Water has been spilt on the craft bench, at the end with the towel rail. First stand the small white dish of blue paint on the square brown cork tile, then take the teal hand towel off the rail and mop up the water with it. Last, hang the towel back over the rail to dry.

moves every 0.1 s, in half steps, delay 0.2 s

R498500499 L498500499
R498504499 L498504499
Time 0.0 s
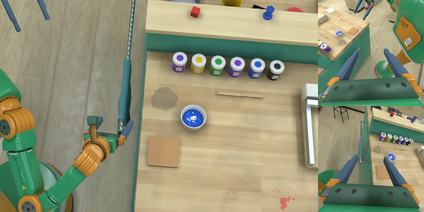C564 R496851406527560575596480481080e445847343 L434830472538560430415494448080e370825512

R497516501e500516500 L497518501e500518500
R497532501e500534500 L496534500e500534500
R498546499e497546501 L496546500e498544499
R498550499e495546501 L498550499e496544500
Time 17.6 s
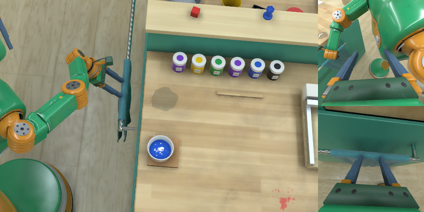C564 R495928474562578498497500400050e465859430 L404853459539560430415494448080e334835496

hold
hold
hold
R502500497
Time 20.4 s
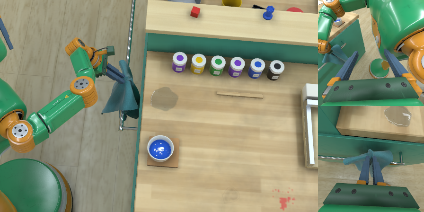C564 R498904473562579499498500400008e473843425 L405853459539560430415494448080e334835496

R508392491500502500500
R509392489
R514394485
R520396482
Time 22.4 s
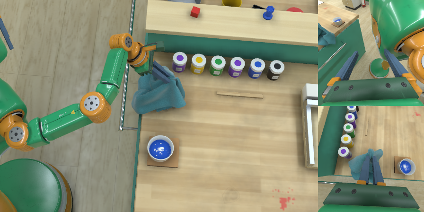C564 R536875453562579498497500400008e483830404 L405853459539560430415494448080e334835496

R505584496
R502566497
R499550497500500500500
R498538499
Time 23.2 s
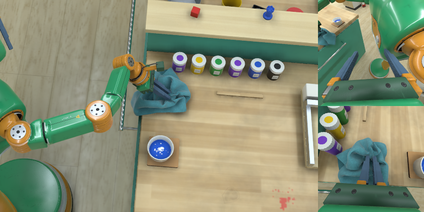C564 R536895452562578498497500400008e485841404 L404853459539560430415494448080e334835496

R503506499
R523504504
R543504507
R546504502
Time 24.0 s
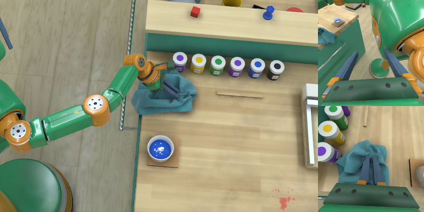C564 R545895453561579498497500400008e484842408 L404853460539560430415494448080e334836496

R462502470
R448500482
R440500494
R444500508
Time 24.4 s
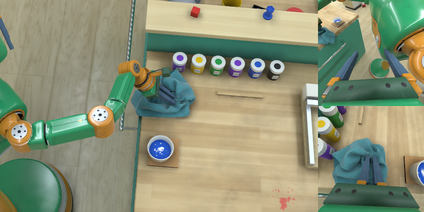C564 R538895447562578499497501400008e486841398 L405853459538560430415494448080e334835496

R453502521
R468502530
R483502532
R505500531
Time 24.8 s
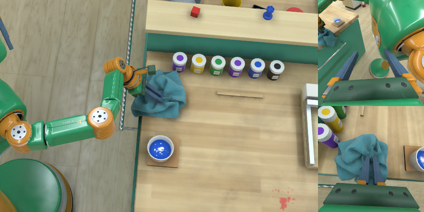C564 R529895451562579498497500400008e486840401 L405853459538560430415494448080e334835496

R523500528
R539502521
R549502511
R555500498
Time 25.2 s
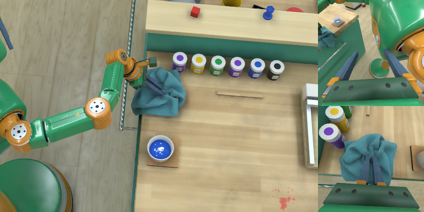C564 R534896457561579498496500400008e483842408 L405853460539560430415494448080e334835496

R556500485
R546500474501500498500
R534500467
R515500463
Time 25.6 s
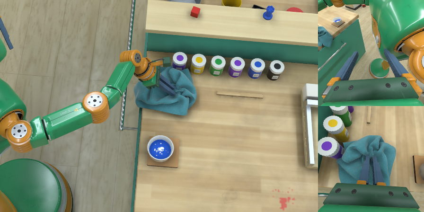C564 R544896455561580498497500400008e482843412 L405853460539560430415494448080e334835496

R496502460
R474502466
R460500474
R448500485
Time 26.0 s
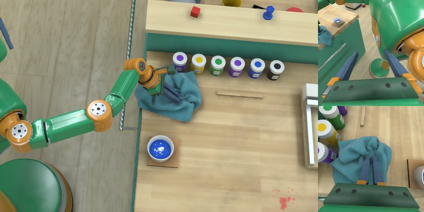C564 R542896448562579499497501400008e485842402 L405853459538560430415494448080e334835496

R442502495
R444502511
R453502521
R466502529
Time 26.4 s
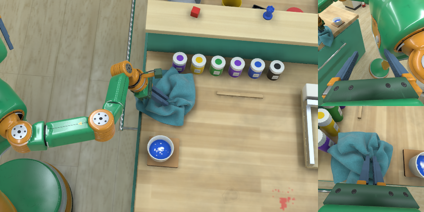C564 R532896448562579499497501400008e486841398 L405853459538560430415494448080e334835496

R484502530
R504502524
R522502511
R538502495
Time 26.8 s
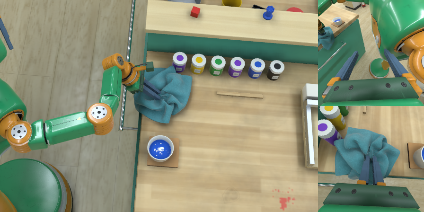C564 R529897454561579498496500400008e485842404 L405853459539560430415494448080e334835496

R544502485
R532500486
R512500491
hold
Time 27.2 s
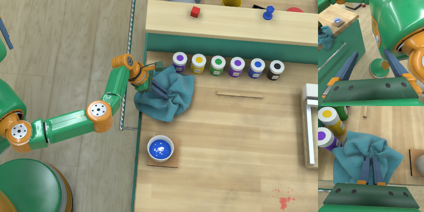C564 R536897453561579498497500400008e485843405 L405853460539560430415494448080e334835496

hold
R498496499
R492482502
R484464507
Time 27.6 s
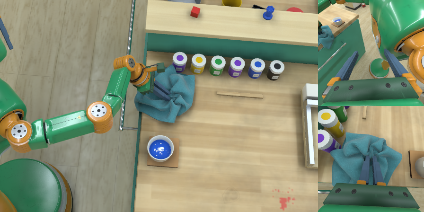C564 R536897452561579498497500400008e485842404 L405853460539560430415494448080e334835496

R472442511
R465424516
R458414519
R455410520
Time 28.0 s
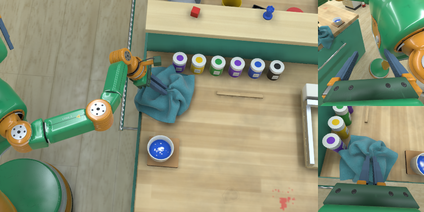C564 R532886455561579498497500400008e484837405 L405853459538560430415494448080e334835496

R448414525500500500500
R441422528
R431434533
R421448539
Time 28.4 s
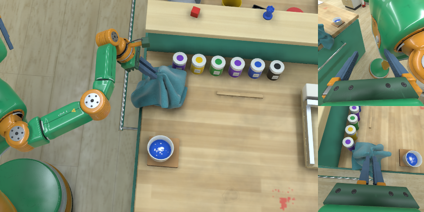C564 R521868460562579498497500400008e481828409 L405853459538560430415494448080e334835496

R412468541e459464545
R409486543e452462541
R414498539502500501500e452468541
R422506532e454478538
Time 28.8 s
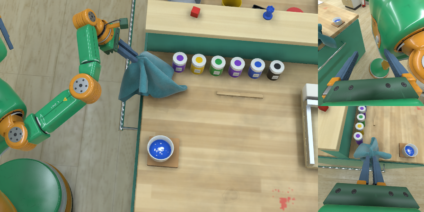C564 R504860469562578498497500400008e473821419 L405853460538560430415494448080e334835496

R441508525e461484530
R459508517e472494523
R480504506
hold
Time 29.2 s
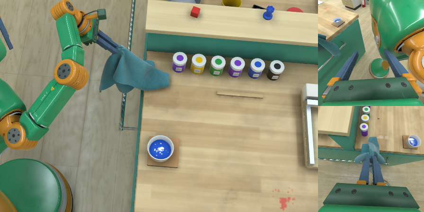C564 R490862475562578498497500400008e465817425 L405853460538560430415494448080e334835496

hold
R499500497
hold
hold
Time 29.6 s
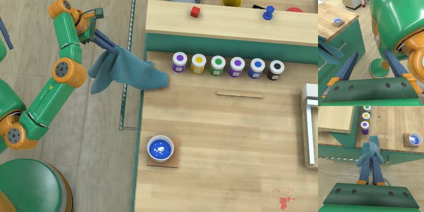C564 R490862475562579498497500400008e465817425 L405853460539560430415494448080e334835496

hold
hold
hold
hold
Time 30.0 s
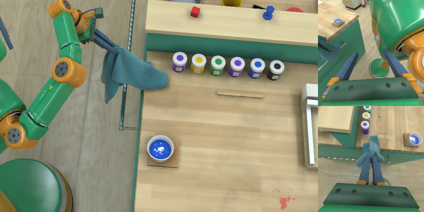C564 R490862475562579498497500400008e464817425 L405853460539560430415494448080e334835496

hold
hold
hold
hold
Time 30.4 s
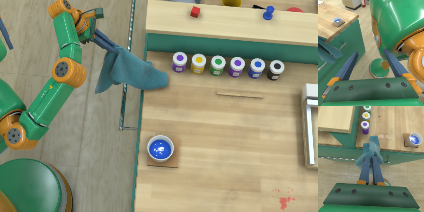C564 R490862475562579498497500400008e464817425 L405853460539560430415494448080e334835496

hold
hold
hold
hold
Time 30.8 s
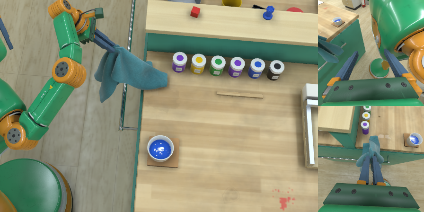C564 R490862475562579498497500400008e464817425 L405853460539560430415494448080e334835496

hold
hold
hold
hold
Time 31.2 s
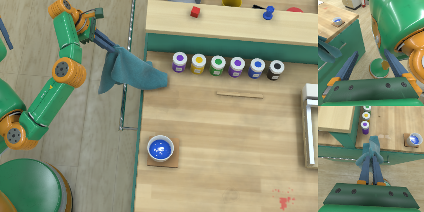C564 R490862475562579498497500400008e464817425 L405853460539560430415494448080e334835496

hold
hold
hold
hold
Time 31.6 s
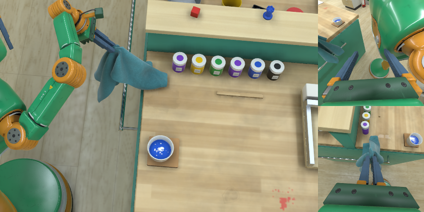C564 R490862475562579498497500400008e464817425 L405853460539560430415494448080e334835496

hold
hold
R490522497
R483546497
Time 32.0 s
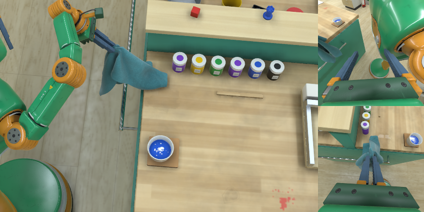C564 R490862475562579498497500400008e464817425 L405853460539560430415494448080e334835496

R476570497
R471586499500500500500
R471598499
R473604498
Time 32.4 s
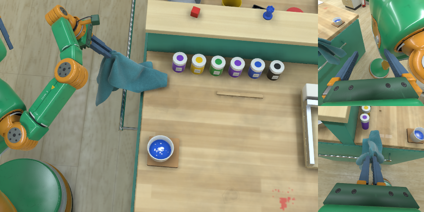C564 R485878475562578498497500400008e466823427 L405853460539560430415494448080e334835496

R476606497500500500500
R479608497
R483608497
R485608498
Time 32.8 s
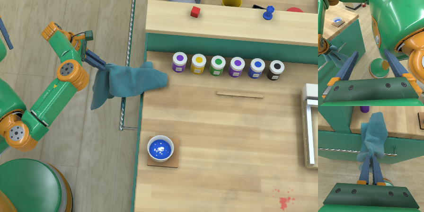C564 R480898475563578498497500400008e465834432 L405853460539560430415494448080e334835496

R485608498500500504500
R488608497500500507500
R491606495501500510500e482578499
R493602496501498510500e480582490
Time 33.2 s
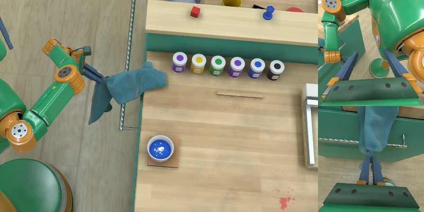C564 R477921475561580497496500400008e460849435 L405853460539560430415494448080e334835496

R496584495500498507500e476568490
R499558495501498505500e481548493
R507518497e500520493
R514480499501500498500
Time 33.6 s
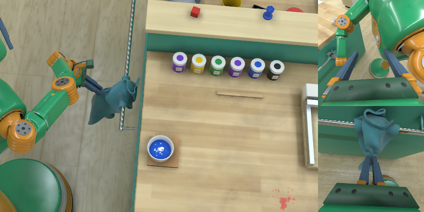C564 R476939475556583498497499400008e456864433 L405853460539560430415494448080e334835496

R522444499500500496500
R527420498501500494500
R537404497500502493500
R545402495500502493500
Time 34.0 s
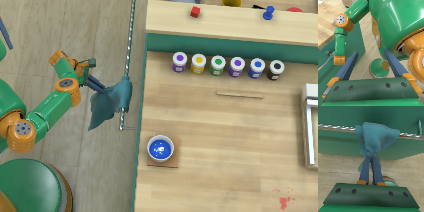C564 R480930475558581499497500400008e462858432 L405853460539560430415494448080e334835496

R554420493499500495500
R558444493
R551476493499502497500
R535504496
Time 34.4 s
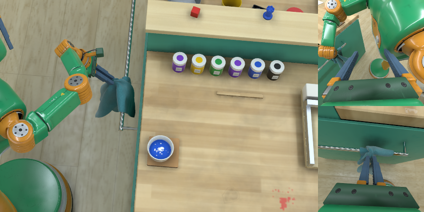C564 R492913475561579498497500400008e469848429 L405853460539560430415494448080e334835496

R514532497
R497548498
R490556497
R493552496
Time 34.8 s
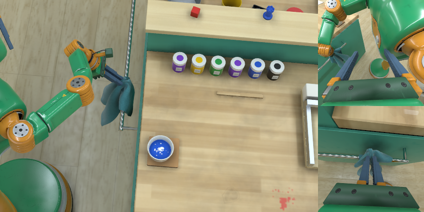C564 R495919475561579498496500400008e468852429 L405853460539560430415494448080e334835496

R502538497
R508524495
R508512495500498500500
hold
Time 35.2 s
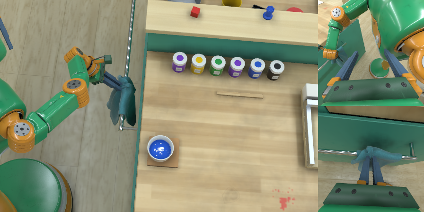C564 R495927474562579498496500400008e465857430 L404853460539560430415494448080e334835496

hold
hold
R504506498
hold
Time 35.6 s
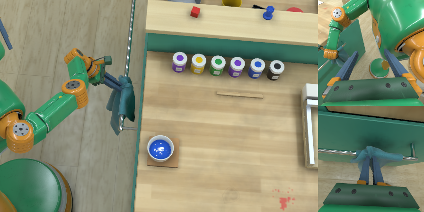C564 R495927474562578499497500400008e466857430 L404853459539560430415494448080e335835496

hold
hold
hold
hold
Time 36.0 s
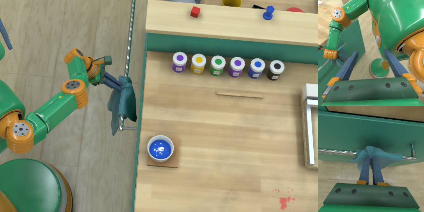C564 R495927474562578498497500400008e465857430 L404853459539560430415494448080e335835496

hold
hold
R505506496499502502540
R504504498499502502540
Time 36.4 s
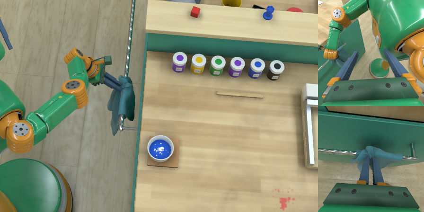C564 R495927474562578498497500400008e465857430 L404853459539560430415494448080e335835496

R504502498500500500540
R502500497500500500540
R502500497500500500526
hold
